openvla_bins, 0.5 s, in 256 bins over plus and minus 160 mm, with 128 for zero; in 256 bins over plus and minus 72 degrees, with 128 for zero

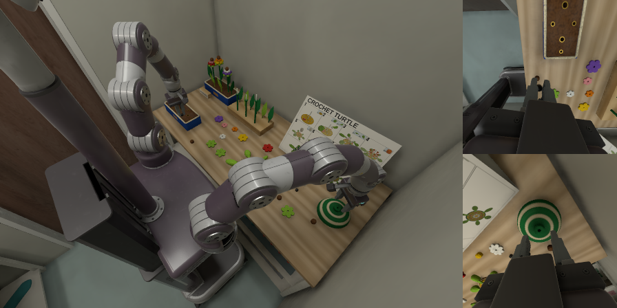R 433 192 804, 5 61 79, 18 78 -60, 44. L -259 -215 1064, 2 56 83, 88 -40 25, 13. Base. Camera 876, -4 -61 -79

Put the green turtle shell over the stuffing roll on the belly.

128 137 143 128 128 128 118 128 128 128 128 128 128 0 128 128 128
